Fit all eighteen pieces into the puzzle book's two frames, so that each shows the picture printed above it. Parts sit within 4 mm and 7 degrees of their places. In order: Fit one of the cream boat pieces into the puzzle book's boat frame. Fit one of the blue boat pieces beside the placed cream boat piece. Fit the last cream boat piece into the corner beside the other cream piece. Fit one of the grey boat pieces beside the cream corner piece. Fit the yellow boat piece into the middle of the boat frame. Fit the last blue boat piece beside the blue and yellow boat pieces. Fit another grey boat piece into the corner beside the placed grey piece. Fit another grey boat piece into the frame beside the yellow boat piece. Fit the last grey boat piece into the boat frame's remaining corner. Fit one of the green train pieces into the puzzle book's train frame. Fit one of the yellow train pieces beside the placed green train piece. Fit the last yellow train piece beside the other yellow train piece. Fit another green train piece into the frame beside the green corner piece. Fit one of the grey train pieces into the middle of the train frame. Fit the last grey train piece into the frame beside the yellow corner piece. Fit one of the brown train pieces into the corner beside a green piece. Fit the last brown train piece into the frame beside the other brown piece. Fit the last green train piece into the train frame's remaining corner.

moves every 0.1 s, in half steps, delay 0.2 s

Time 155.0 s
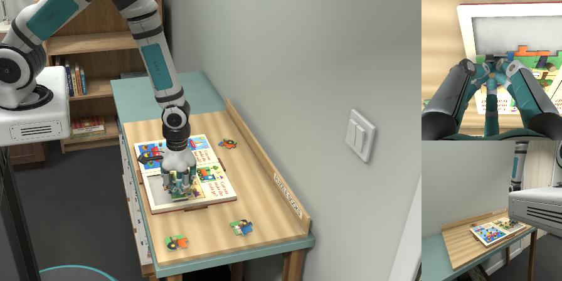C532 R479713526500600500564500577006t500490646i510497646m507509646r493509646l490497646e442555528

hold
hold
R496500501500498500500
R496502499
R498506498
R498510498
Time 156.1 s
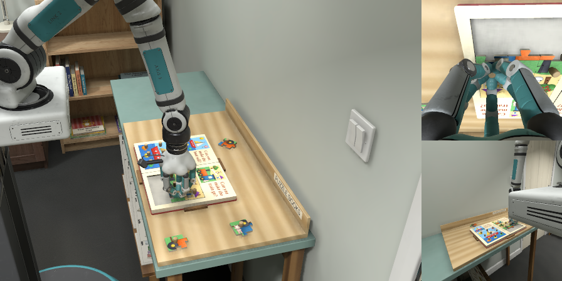C532 R479715525500600500563500578006t500490646i510497646m507509646r493509646l490497646e444557528

Rt500512493i481506487m488485488r512485488l518505488
R498496500t500504498i493502496m496495496r504495496l507502496
Rt500499500i501500500m500501500r499500500l500499500
hold
Rm500500499r500500499l500500499
Rt500500499i500500499m500500499r500500499l499500499
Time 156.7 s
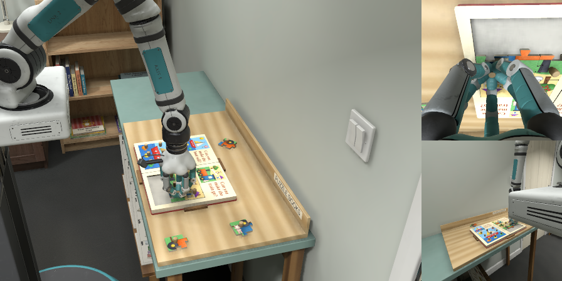C532 R479715525500600500563500578009t500488646i512496647m508511647r492511647l488496647e444557528

Rt500497499i502499499m502502499r499502499l498500499
Rt500493500i506498500m504505500r497505500l494498500
Rt500493500i507498500r497505500
Rt500496501i504498501m502503501r498503501
hold
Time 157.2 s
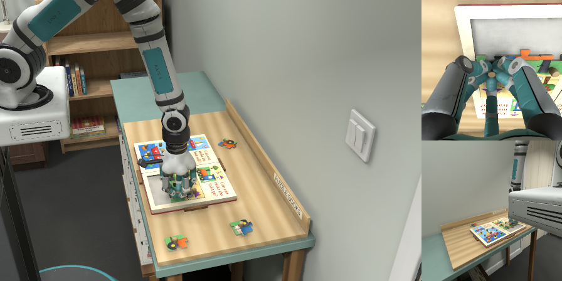C532 R479715525500600500563500578018t500483646i515495646m510514646r490514646l485495646e444557528

R500496498
R500484498t500502499i495502498m498496498r502496498l505501498
R498468498t500501500i499500500m500499500r500499500l501500500
R497460496
R497460492
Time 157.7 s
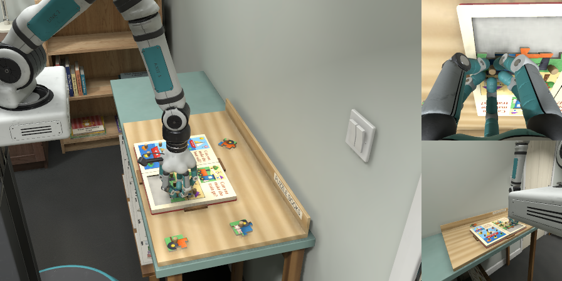C532 R479712525500600500563500578019t500482646i516495646m510514646r490514646l484495646e441554528

R500476474i501500500
R500492451
R502498423
R500498399
R500500387
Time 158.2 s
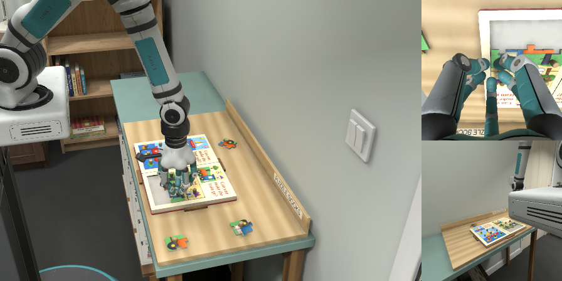C532 R480706515500600500563500578021t500482646i517494647m511515646r489515647l483494646e437551522

R499500385
R499500393500498500500l499500500
R499498409
R500498437
R500498464
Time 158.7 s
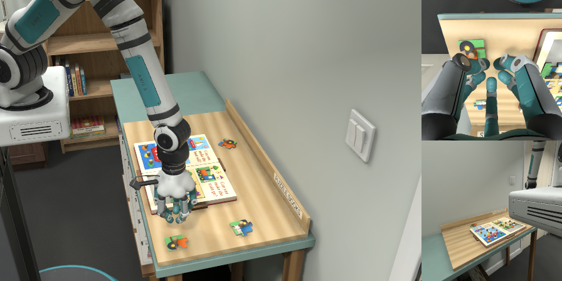C532 R480706485500600501563499578021t500482646i517494647m511515646r489515647l482494646e436554505

R499498484
hold
hold
R498498500
R498500500
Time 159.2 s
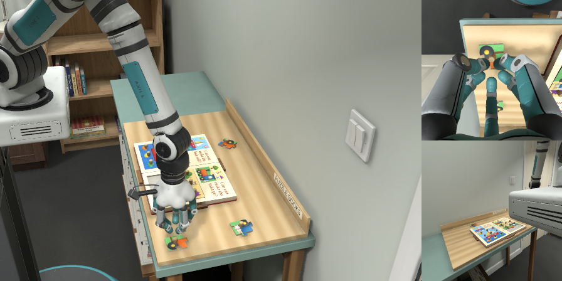C532 R480706480500600501563500578021t500482646i517494647m511515646r489515647l482494646e435555503

R498512500
R498526500
R498536500
R498540500
R498534500
R498522500t500502500i498501500m499499500r501499500l501500500
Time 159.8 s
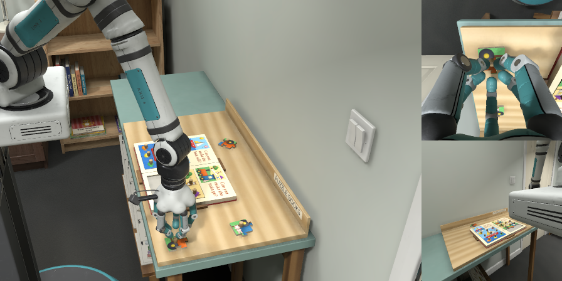C532 R480713480500600501563500578021t500482646i517494647m511515646r489515647l482494646e439560501

R498510500t500505500i495502500m497496500r503496500l504501500
R496506501
Rt500505500i495502500m497496500r503496500l504501500
Rt500505500i495502500m497496500r503496500l505502500
Rt500505500i495502500m497496500r503496500
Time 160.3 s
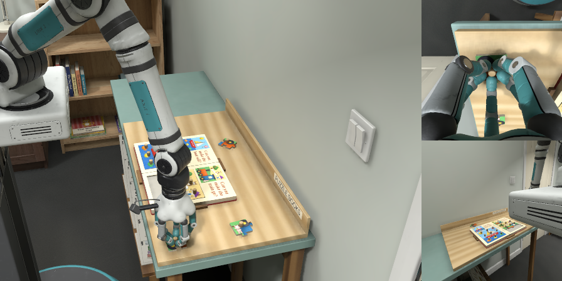C532 R480718480500600500563500578012t500486647i513496647m509512647r491512647l485495647e441563500

Rt500500499i499500499m499499499r501499499l505502500
Rt500499499l506502500
R498496500t500509495i488504493m493490493r508490493l510503494
R498478500t500516492i479507488m487483488r513483488l518506487
R498458500i479507487m487483487r512483487l518506486
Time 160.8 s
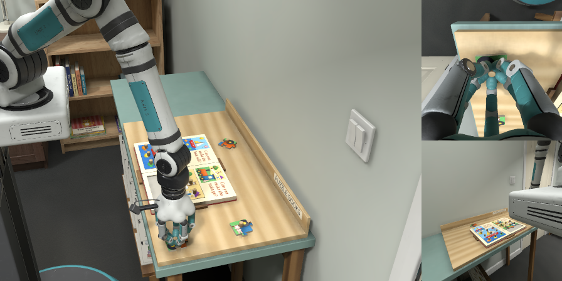C532 R480718480500600500563500578010t500487647i512496647m508511647r492511647l489496648e441563500

R498448502r512483487
R497450507
R492470524i480506487l517506488
R485488545500502500500m488483487
R477496573
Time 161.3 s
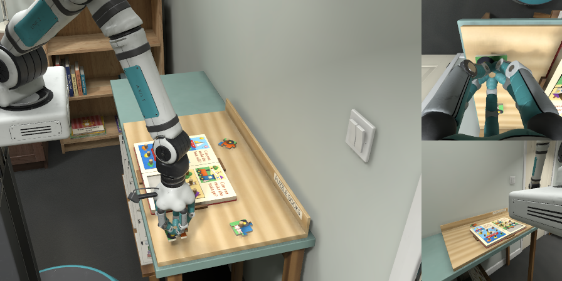C532 R480707481500600500563500578006t500490647i510497647m507510647r493509647l490497647e435555504

R472498592500502500500
R468498602500502500500
R465498609500502500500t500515491i479507486m488482486r513482486
R465498609i478507484m487481485r514481485l519507487
R465500609502502500500t500517489i475508482m485479483r515479483l521508485
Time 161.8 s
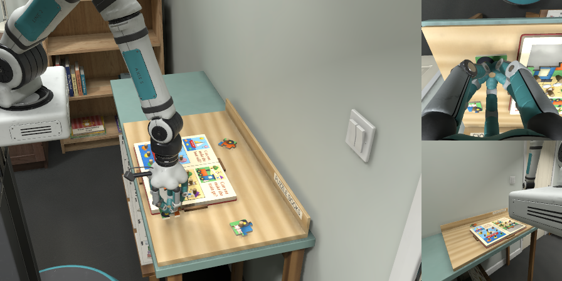C532 R473706505500600500564500577006t500490647i510497647m507509647r493509647l490497647e435550518

R467498609502504500500t500519488i473509480m484477481r517477481l523509483
R467498607
R469500596502502500500r517478481
R473502581r517478480l522509483
R483508557502502500500
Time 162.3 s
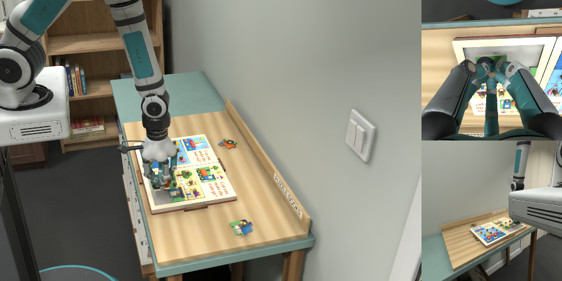C532 R464707535500600499566501575006t500490647i510497647m506509647r493509647l490497647e433547536

R489514534
R494518513
R498520502
R500516498
R500510498l521509484
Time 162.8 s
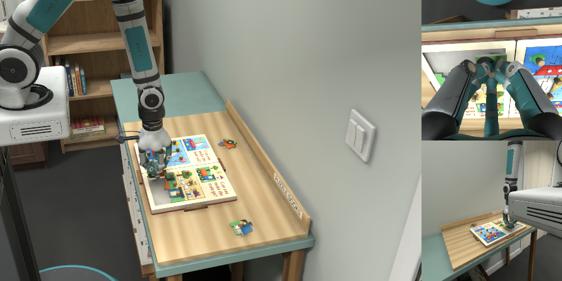C532 R461710546500600500567500574006t500490647i510497647m506509647r493509647l490497647e436550542

R498504498
hold
R500500498
R500500498
hold
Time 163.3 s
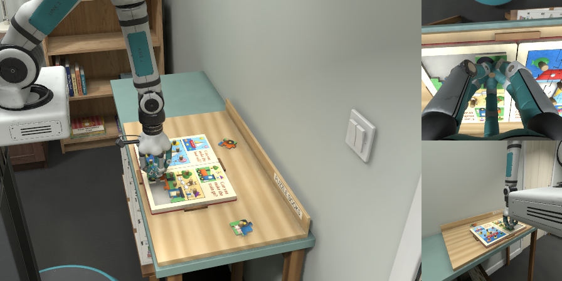C532 R461713546500600500567500575006t500490647i510497647m506509647r493509647l490497647e437551542

hold
R498500498500502500500t499519487r517477480l520509485
R498502498
R498506498
R498508498
R500508498
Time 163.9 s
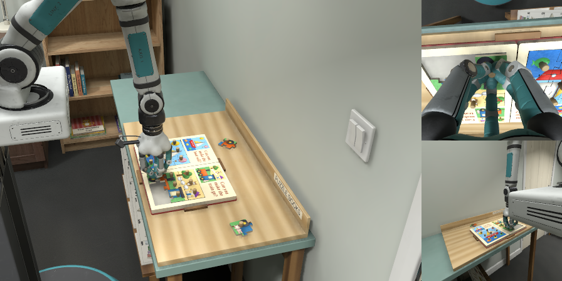C532 R461713546500600500567500574006t500490646i510497647m506509647r493509647l490497647e438552542

R500506498
hold
hold
Rt499519487m484477480r517477479l519509486
hold
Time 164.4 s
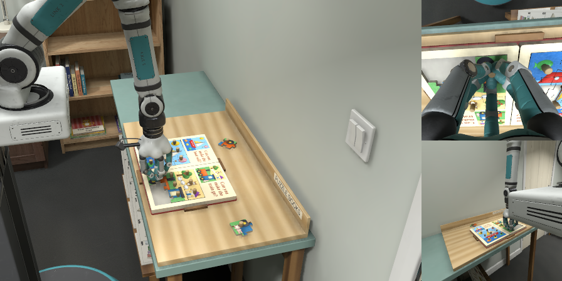C532 R461715546500600500567500574006t500490646i510497647m506509647r493509647l490497647e439553543

hold
Rt499510494i485505491m492488491r509488491l510505494
Rt500500501i499500500m500499500r500499500l501500500
Rt500499500i501500500m500501500r500501500l499500500
R498500498
Rt500500499i500500499m500500499r500500499l500500499
Rt500499499i501500499m501500499r500500499l499500499
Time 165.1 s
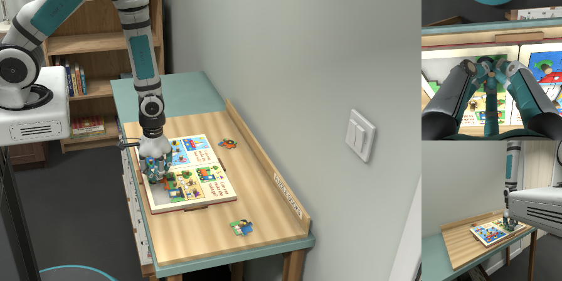C532 R461715546500600500567500574010t500488647i512496648m507511648r492511648l487496648e439553543

Rt500497499i503499499m502503499r498502499l497499499
Rt500496499i504499499m502503499r498503499l496499499
Rt500498500i503499500m501502500l498499500
Rr500501500
R500490498t500497500i503499500m502502500r499502500l498499500
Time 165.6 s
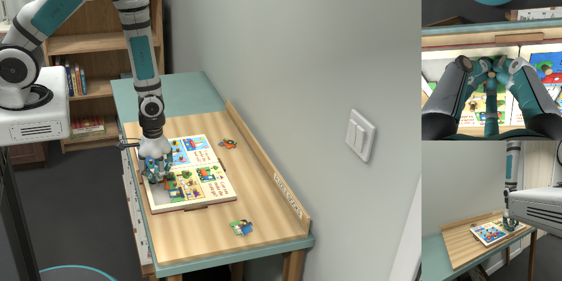C532 R461715546500600500567500574016t500484646i515495646m509513646r490513646l484495646e439553543

R500474498t500497500l498499500
R498462498i502499500
R500458500
R510468511500504500500
R524484524500510500500
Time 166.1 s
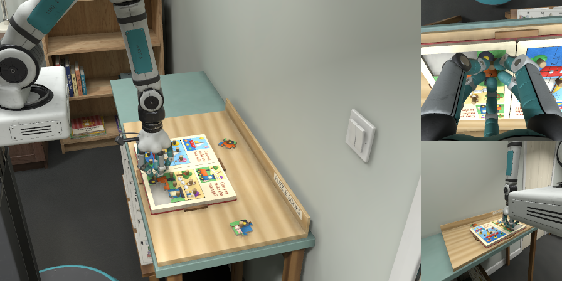C532 R461708546500600500567500574021t500481646i518494646m511515646r489515646l483494646e433547542

R541496542500516500500
R561500561500522500500
R573500573500526500500
R576498579502528500500
R578498581502530500500
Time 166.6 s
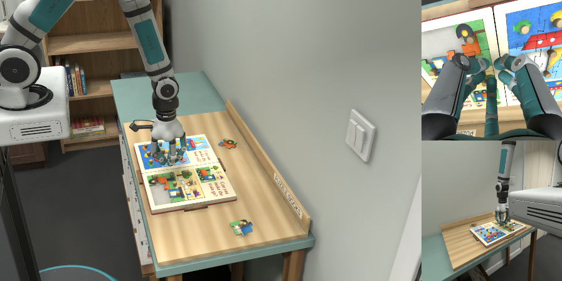C532 R475706560500600499579500561021t500481646i518494646m511515646r489515646l482494646e435550549

R580498580502530500500
R580498580502530500500
R580498580502530500500
R580498580500530498500
R578498581500530498500
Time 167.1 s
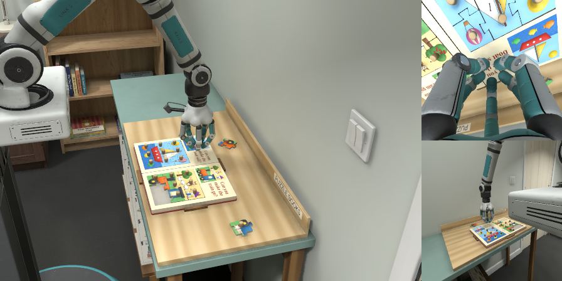C532 R497706583499600500593501536021t500481646i518494646m511515646r489515646l482494646e442561559

R573498577502528500500
R566498566502524500500
R551498550502518498500
R534498533502512498500
R517496516502506498500
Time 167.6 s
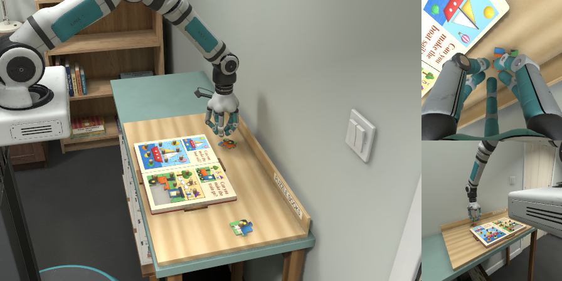C532 R516706603499600499599501512021t500481646i518494646m511515646r489515646l482494646e449576568

R505498503
hold
R500498498500500500500
hold
hold
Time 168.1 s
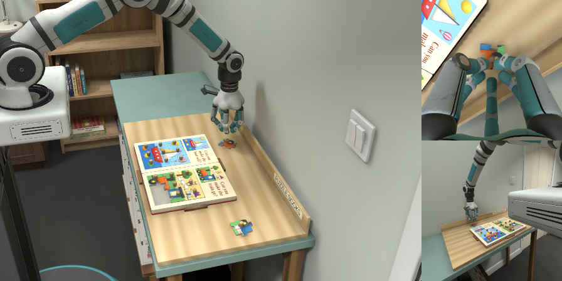C532 R519706605500600500600500509021t500481646i518494646m511515646r489515646l482494646e449578569

R497512496
R497526496
R498536498
R500538498
R500532498
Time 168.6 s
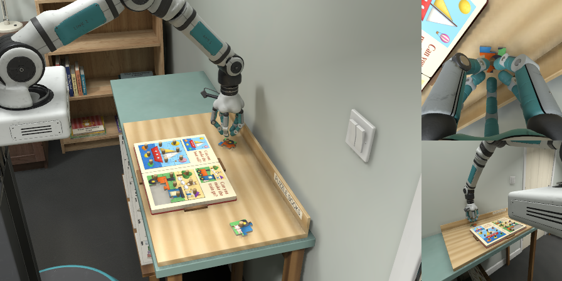C532 R519712605500600500600500509021t500481646i518494646m511515646r489515646l482494646e451581570

R498522498t500501500i499500500m500499500r501499500l501501500
R498512498t500504500i496501500m498497500r503496500l504502500
R500506498t500504500
Rt500505500i495502500m497497500r503496500l505501500
Rt500504500i495502500m497497500r503496500l505501500
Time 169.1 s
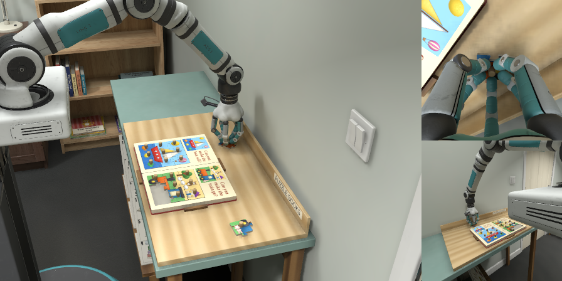C532 R519718605500600500600500509016t500484646i515495647m510513646r491512647l485496647e452586571

Rt500504500i495502500m497496500r503496500l505501500
Ri495502500m497496500r501499500l505502500
Rt500499500i499500499m497496500r500500499l501500499
R498496498t500505498i492502496m497495497r505493496l507502496
R497478496t500512493i483505489m491488490r511485489l517505489
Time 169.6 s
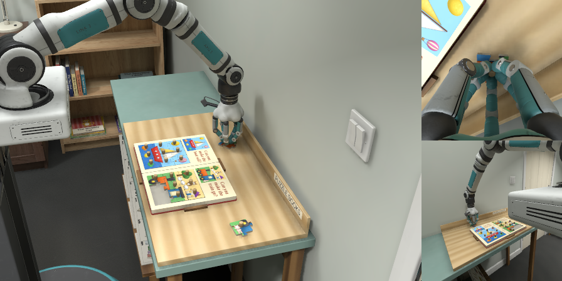C532 R519718605500600500600500509010t500487647i512496648m507510648r492511648l488496648e452586571

R497458496t500518489i475508482m486481483r515479483l525508482
R497446496t500518488i474509481m486480482r516478482l526509481
R495448493500496500500m486481483
R485468480500482500500r515479482
R472488462500464502500l525508481
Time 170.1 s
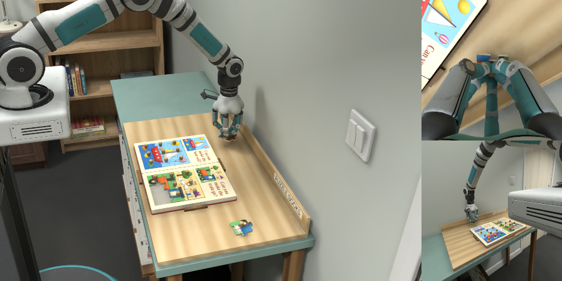C532 R519708605500600500599500511005t500489646i510497647m506509646r494509647l490497647e449578569

R458496442500446502500
R445498426500430500500
R436498415500420500500
R433498412500416500500
R433498414500414500500
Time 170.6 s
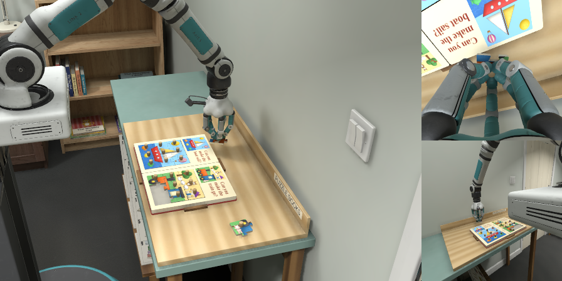C532 R506706588500600500579500561005t500489646i510497647m506509646r494509647l490497647e445566562

R433498414498414500500
R433498412498414500500
R433498412500416502500
R435498413500416502500
R436500415498416500500
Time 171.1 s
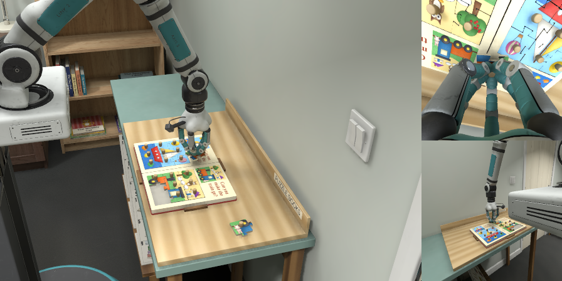C532 R487706565500600501509499600005t500489646i510497647m506509646r494509647l490497647e440555550

R436500417498418500500
R436498419500420500500i475507481r514478482l525507481
R441498424500424500500
R446502430498432500500
R461508448498450500500
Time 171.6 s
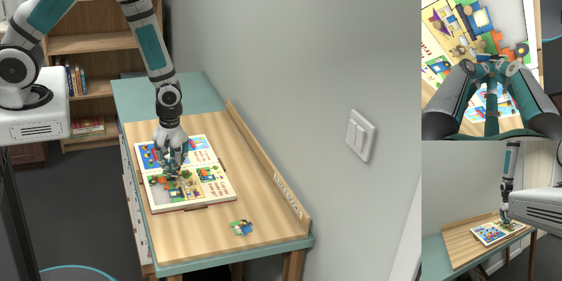C532 R470706542500600501437500578005t500489646i510497647m506509646r494509647l490496647e435548538

R476512467500468500500
R488516486500484500500
R493520495
R498518498
R500512498
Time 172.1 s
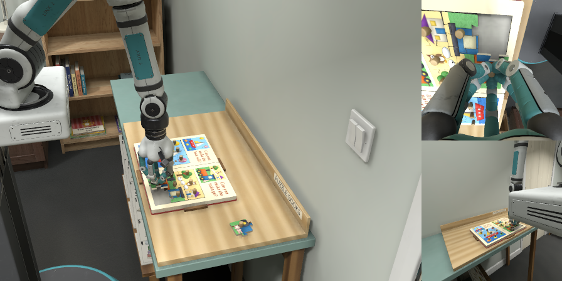C532 R464711534500600500418500558005t500489646i510497647m506509646r494509647l490496647e437550534

hold
R498500498
R498500500
hold
hold
hold
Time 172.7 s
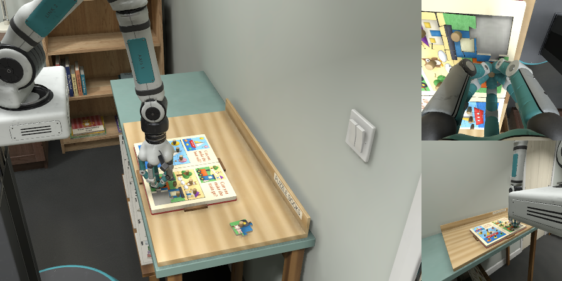C532 R464713535500600500419500558005t500489646i510497647m506509646r494509647l490496647e439551534

R500500498500498500500
R500502498500496500500
R500506498
R498510498
R498510498
R500506498
